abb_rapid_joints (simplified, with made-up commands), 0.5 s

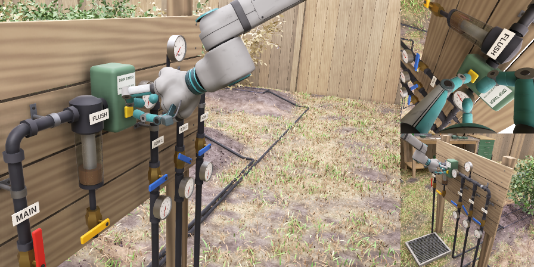R joints 61 27 13 78 102 -28 -85, 302 -748 982, -6 -86 -51, -3 -51 86, 19, tips 0 0 179, 25 15 132, -25 14 132. Camera 1044 -213 1242, -85 -42 -32, -45 89 3
MoveAbsJ [60.9,27.5,13.5,78.0,101.9,-28.4,-85.3], v10, fine, tool0;
g_MoveTo 18.8;
Set_thumb [0.0,0.1,178.6];
Set_index [25.1,14.6,132.3];
Set_middle [-24.6,14.4,132.2];

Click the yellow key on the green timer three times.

MoveAbsJ [61.7,29.6,12.6,75.9,103.1,-27.7,-87.2], v30, fine, tool0;
g_MoveTo 19.0;
Set_thumb [0.0,0.8,178.6];
Set_index [24.7,14.3,131.7];
Set_middle [-24.7,14.5,132.1];
